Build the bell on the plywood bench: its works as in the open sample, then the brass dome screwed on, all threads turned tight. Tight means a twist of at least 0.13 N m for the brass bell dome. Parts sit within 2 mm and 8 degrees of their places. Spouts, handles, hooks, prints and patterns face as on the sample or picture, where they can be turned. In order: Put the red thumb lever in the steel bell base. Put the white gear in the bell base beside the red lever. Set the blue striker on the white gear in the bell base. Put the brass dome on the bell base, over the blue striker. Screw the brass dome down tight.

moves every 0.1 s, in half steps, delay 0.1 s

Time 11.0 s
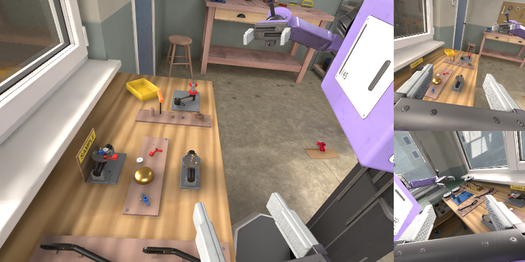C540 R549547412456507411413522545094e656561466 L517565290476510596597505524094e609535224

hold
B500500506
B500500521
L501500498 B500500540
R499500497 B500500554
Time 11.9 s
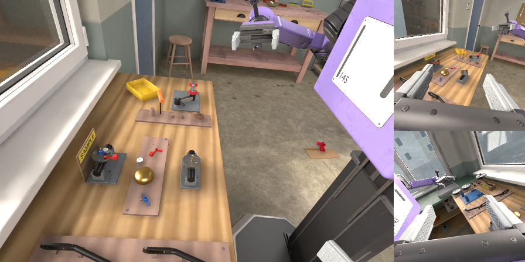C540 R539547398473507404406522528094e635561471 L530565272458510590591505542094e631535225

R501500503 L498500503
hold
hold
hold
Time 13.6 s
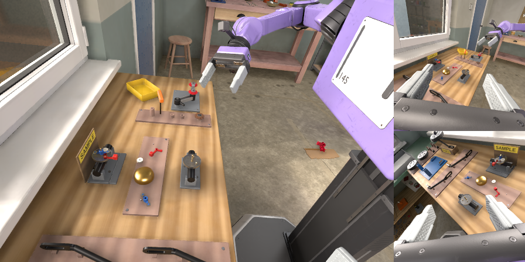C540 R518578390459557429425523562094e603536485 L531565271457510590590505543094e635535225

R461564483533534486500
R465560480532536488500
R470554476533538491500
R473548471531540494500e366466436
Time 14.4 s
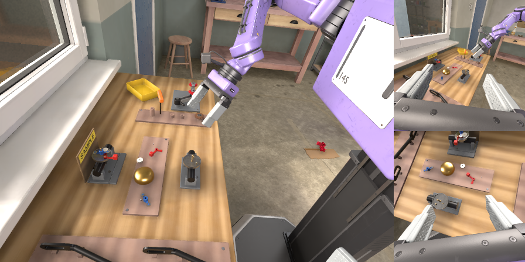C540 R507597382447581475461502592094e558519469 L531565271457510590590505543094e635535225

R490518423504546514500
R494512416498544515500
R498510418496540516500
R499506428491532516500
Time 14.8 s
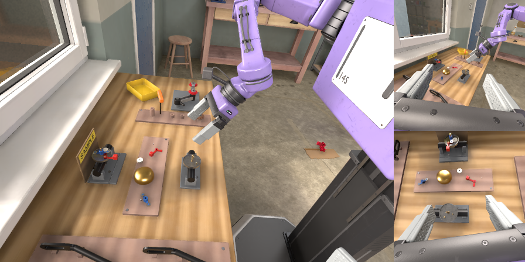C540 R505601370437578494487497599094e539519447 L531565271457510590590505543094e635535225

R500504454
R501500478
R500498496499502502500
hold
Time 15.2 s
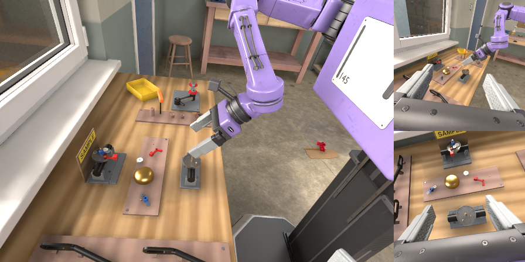C540 R505601360432573501501500600094e533521433 L531566270457510590590505543094e635535225

hold
R472492514499508497500
R443486528501518494476
R410494546500528491500
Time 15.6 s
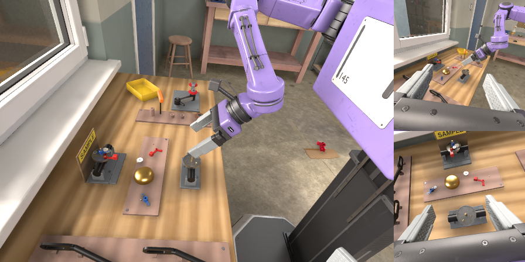C540 R504601360432573502502500600094e533521433 L531565271457510590590505543094e635535225

R396514554499532490500
R392540558497534489500
R395560556497536489500
R408582549497536489500
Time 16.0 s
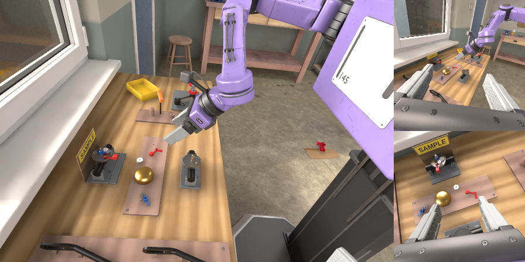C540 R488602368438577513520500598070e534524436 L531565271457510590590505543094e635535225

R424598542497534489500
R447602530496532491500
R466594520497526494500
R485564510497518496500
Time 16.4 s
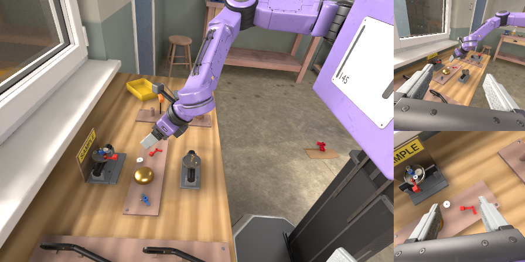C540 R473618376447581524540499592070e532535432 L531565271457510590590505543094e635535225

R495534504
hold
hold
hold
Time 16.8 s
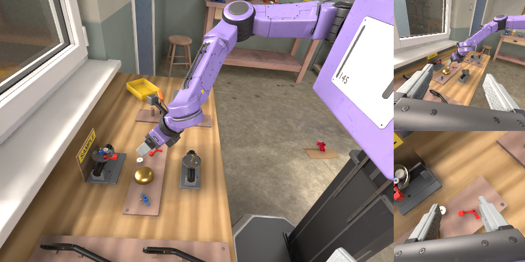C540 R471626378450583527547499588070e532540429 L531565271457510590590505543094e635535225

R501512498500498500460
R501524498498498499460
R501534498498498499460
R500532500500500500490
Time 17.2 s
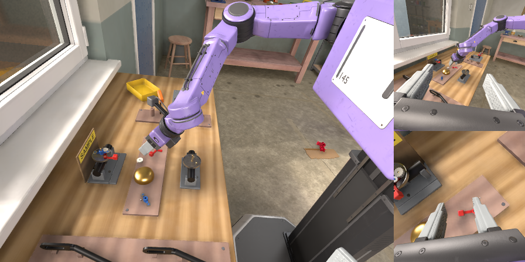C540 R471627377450583526546500589034e532541428 L531565271457510590590505543094e635535225

R500522500
hold
hold
R500500500500500500476
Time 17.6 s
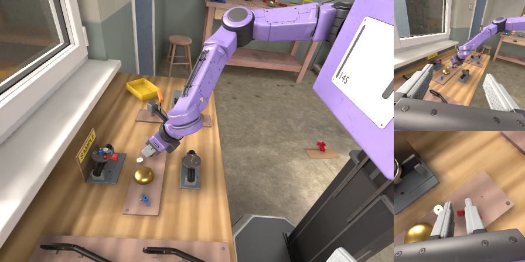C540 R471632377450583526546500589024e533544427 L531565271457510590590505543094e635535225

hold
hold
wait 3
R501484498500492500500
R504468497500482500500
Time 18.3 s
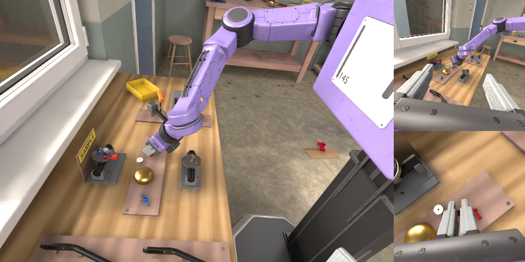C540 R471632377450583526546500589011e533544427 L531565271457510590590505543094e635535225

R506456494500470500500
R509456491498460499500
R513458489498456499500
R518460489500454500500
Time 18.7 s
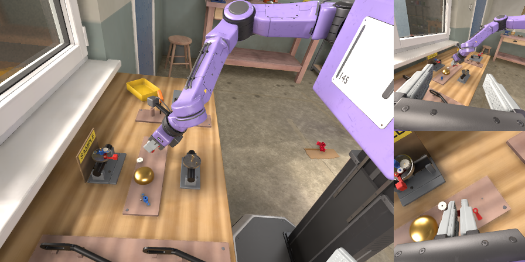C540 R472626376447583519533500594011e533540432 L531565271457510590590505543094e635535225

R521462487500454500500
R526464487500452500500
R529466484500452500500
R532468484500452500500
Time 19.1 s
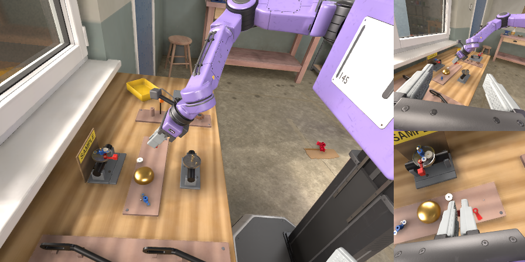C540 R476619374444583504506500600011e535534440 L531565271457510590590505543094e635535225

R535470483498454499500
R537474484498454499500
R538476482498454499500
R539480483500454500500
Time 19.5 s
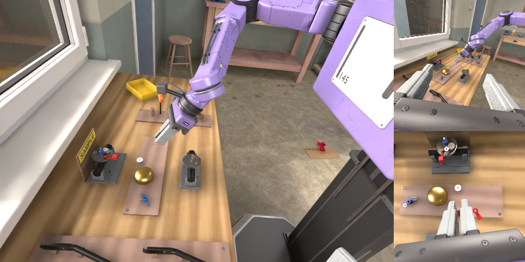C540 R481614371445583488478500598011e539531448 L531565271457510590590505543094e635535225

R542480482500454500500
R544484483500454500500
R545486482500452500500
R545488482500452500500
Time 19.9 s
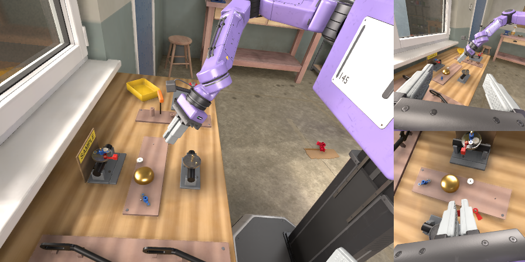C540 R488610368450583473452500588011e542528453 L531565271457510590590505543094e635535225

R547490483498452499500
R547490483498454499500
R547492481498454499500
R549496482500454500500
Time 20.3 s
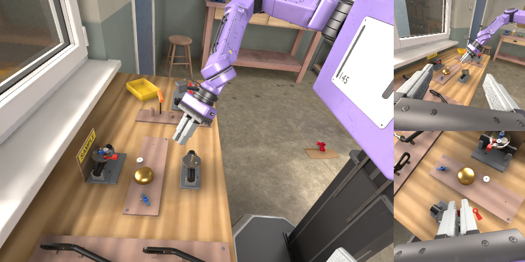C540 R496608365460583460430500571011e545525457 L531565271457510590590505543094e635535225

R549498482500452500500
R549500482500452500500
R549502482500452500500
R548504484500454500500
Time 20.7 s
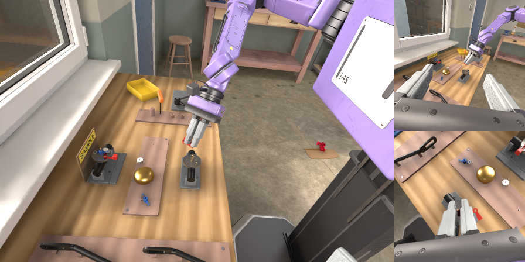C540 R505608362472583451413500549011e546521457 L531565271457510590590505543094e635535225

R548510484500454500500
R547514483500454500500
R539522483500452500500
R531528485500454500500
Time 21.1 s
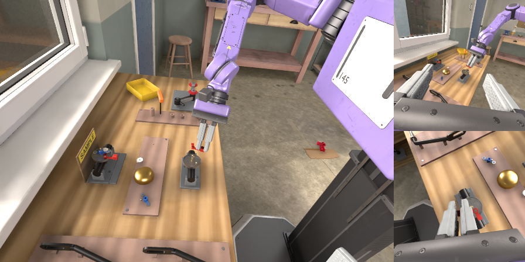C540 R513609359486583445403500524011e545519455 L531565271457510590590505543094e635535225

R519536487500464500500
R505540491500476500500
R497530496
R497516498
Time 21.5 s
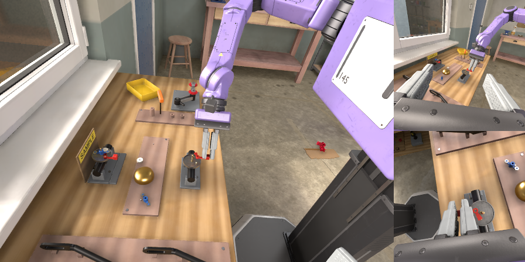C540 R517615357499583444400500501011e543524453 L531565271457510590590505543094e635535225

hold
hold
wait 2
R502504501
R502506501
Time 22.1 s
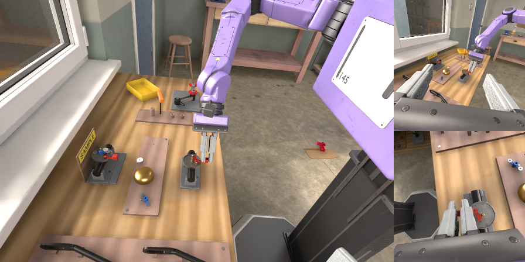C540 R516617356500583444400500499011e542525453 L531565271457510590590505543094e635535225

R502510501
R500512500
R500514500
R500514500
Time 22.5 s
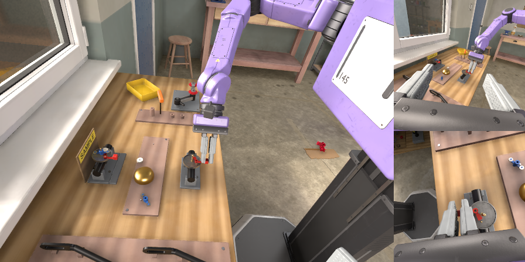C540 R517618356500583444400500499011e542526452 L531565271457510590590505543094e635535225

hold
hold
hold
R500500500500500500510
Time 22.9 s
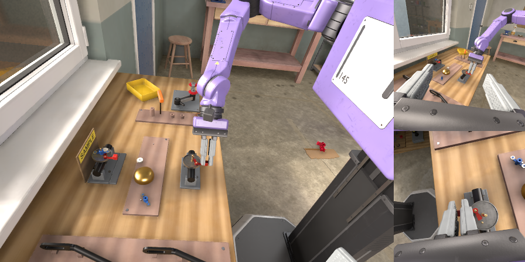C540 R517620356500583444400500499011e541527452 L531565271457510590590505543094e635535225

hold
hold
hold
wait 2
R500478500
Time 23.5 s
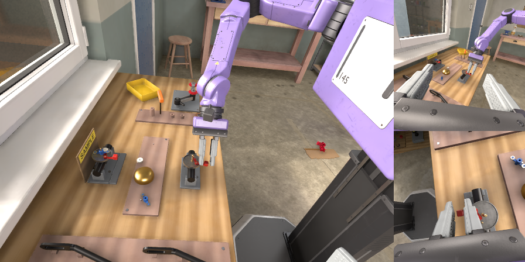C540 R517620356500583444400500499021e541527452 L531565271457510590590505543094e635535225

R496456503
R475440504498510499500
R449440508498522499517
R414454514496534500500
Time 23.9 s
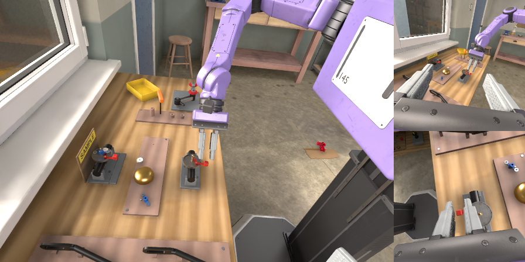C540 R514613357499583444400500502021e543524453 L531565271457510590590505543094e635535225

R386470519496540500500
R371492522496544500500
R368506522497546501500
R370522523496548503500
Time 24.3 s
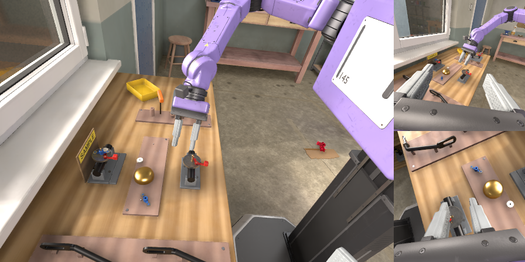C540 R496608360486581444403501525038e543523454 L531565271457510590590505543094e635535225

R372534524496548503500
R379552524496548503500
R389566522498546503500
R412576517497542505500e470528439
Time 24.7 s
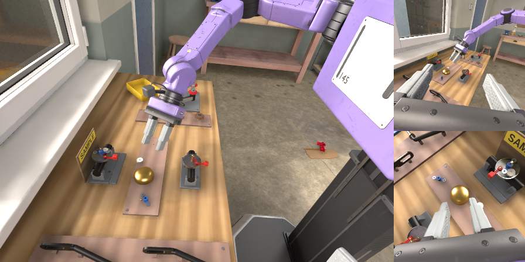C540 R474615364470580448414501551038e539527448 L531565271457510590590505543094e635535225

R438576513498536503500e473522439
R467554506498524503500e482510455
hold
hold
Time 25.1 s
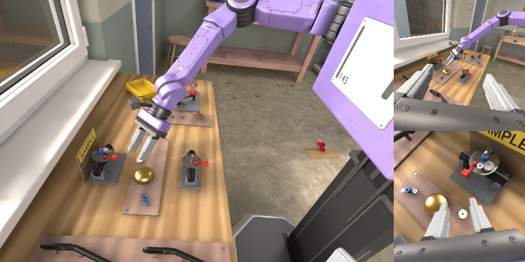C540 R464626366460579454425501566038e535532439 L531565271457510590590505543094e635535225

hold
hold
R499514502500500500491
R499526502
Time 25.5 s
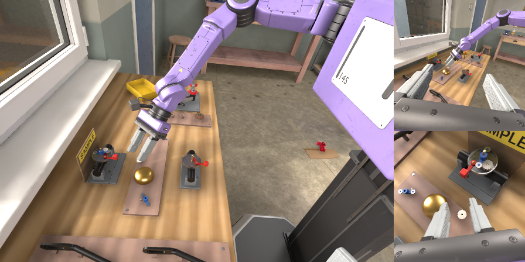C540 R464626366459579454426500567035e534532437 L531565271457510590590505543094e635535225

R501534503
R502530501
R500518500
hold
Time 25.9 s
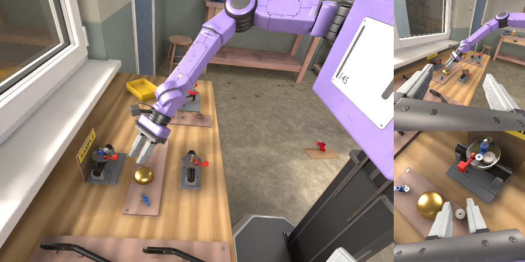C540 R464631366459579454426500567029e534535437 L531565271457510590590505543094e635535225

R500502500
R500500500500500500482
hold
hold
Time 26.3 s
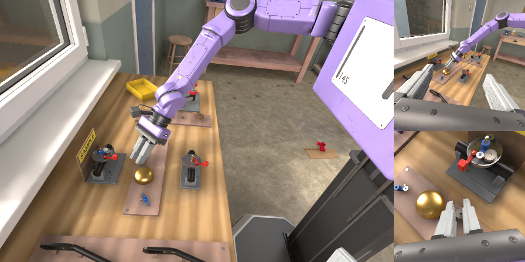C540 R464632366459579454426500567017e534536436 L531565271457510590590505543094e635535225

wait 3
R506470501500496500500
R516440500500494500500
R542410498500488500500
R571402496500484500500
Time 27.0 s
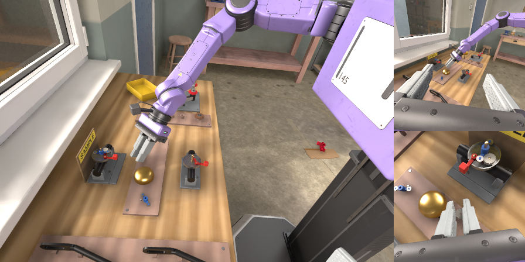C540 R465628366459579453425500566016e534533438 L531565271457510590590505543094e635535225

R599410496500480500500
R618428495501480498500
R632452494501480498500
R639472493501480498500
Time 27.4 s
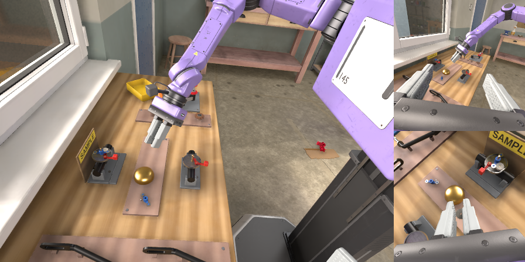C540 R479613366464578450419499558016e539519447 L531565271457510590590505543094e635535225

R636498491501480498500
R621520488499482497500
R582542484
R541550484498494499500
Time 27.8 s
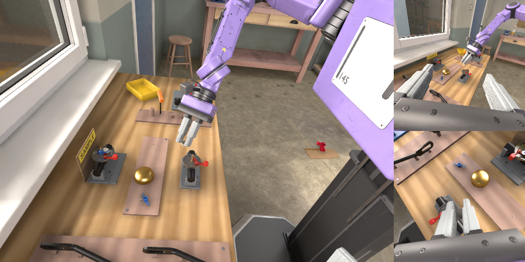C540 R501610364470579447413500549016e545517455 L531565271457510590590505543094e635535225

R511540488
hold
hold
hold
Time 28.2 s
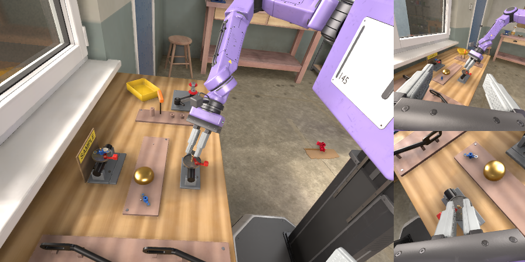C540 R506617362472579445411500546016e545524456 L531565271457510590590505543094e635535225

hold
hold
R499502502
R499506502
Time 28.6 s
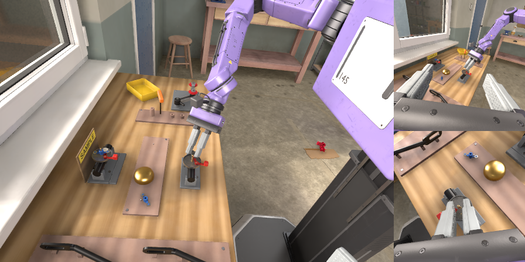C540 R506617362472579445411500546016e545525456 L531565271457510590590505543094e635535225

R501510503
R502512501
R500512500
R500512500
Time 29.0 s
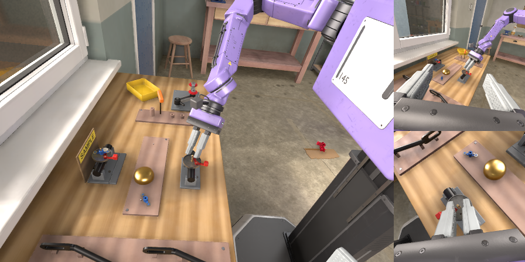C540 R506618362472579445411500546016e545526456 L531565271457510590590505543094e635535225

R500510500
hold
hold
hold
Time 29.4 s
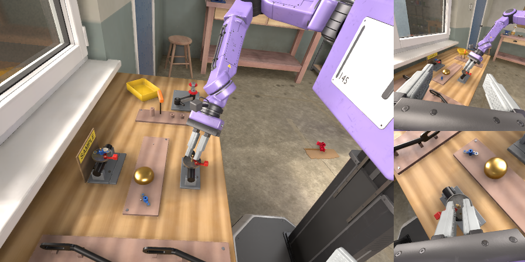C540 R506620362472579445411500546016e544527456 L531565271457510590590505543094e635535225

R500500500500500500510
R500500500500500500505
hold
hold
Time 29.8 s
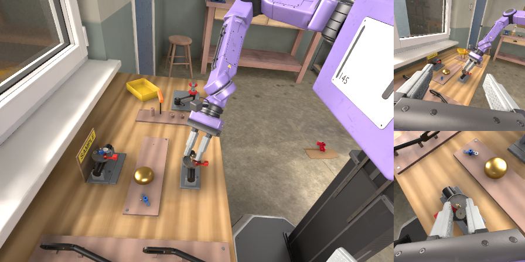C540 R506620362472579445411500546021e544527456 L531565271457510590590505543094e635535225

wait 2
R486482488500504500500
R470466472500510500518
R444462445499518502500
R424474423499522502500
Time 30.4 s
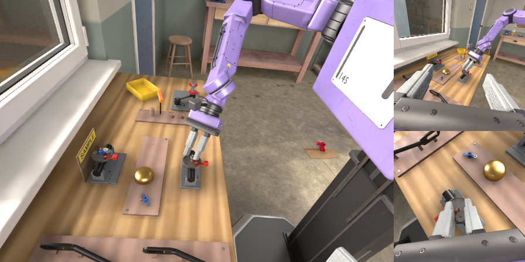C540 R504618361470579446412500548027e543526455 L531565271457510590590505543094e635535225

R410492411499526502500
R404506405497528501500
R405522408497530501500
R410536411498530503500
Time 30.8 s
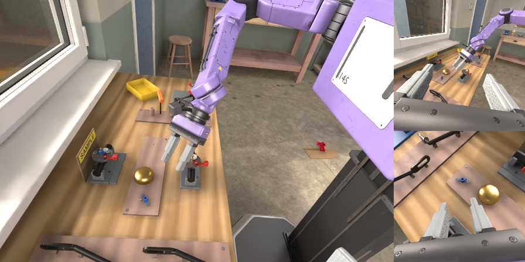C540 R490615347463578450420500560039e536529442 L531565271457510590590505543094e635535225

R427548427498528503500
R444554445498522503500
R467542470499514502500
hold
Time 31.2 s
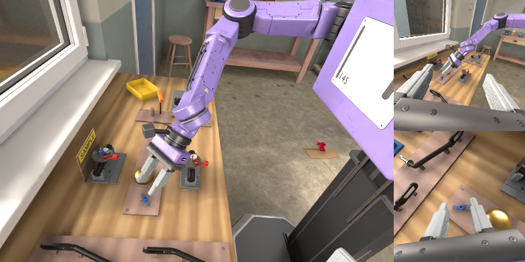C540 R477623333455577456431500572039e531539425 L531565271457510590590505543094e635535225

hold
hold
hold
R500512500500500500484
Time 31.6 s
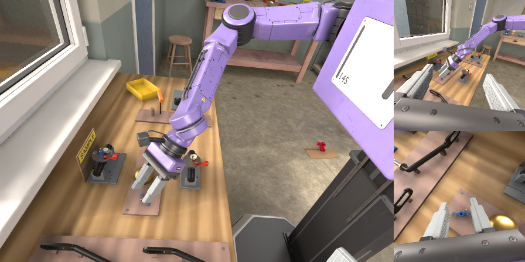C540 R475625332453577457433500574039e531541422 L531565271457510590590505543094e635535225

R500522500
R500528500
R500526500
R500518500
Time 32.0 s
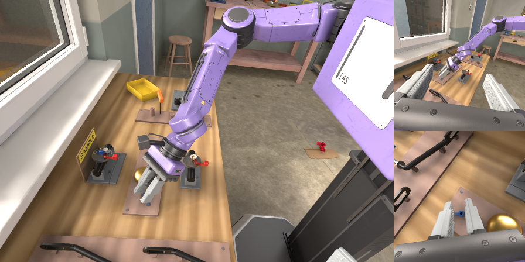C540 R475628332453577457433500574023e531543421 L531565271457510590590505543094e635535225

hold
hold
R500498500499500502476
hold
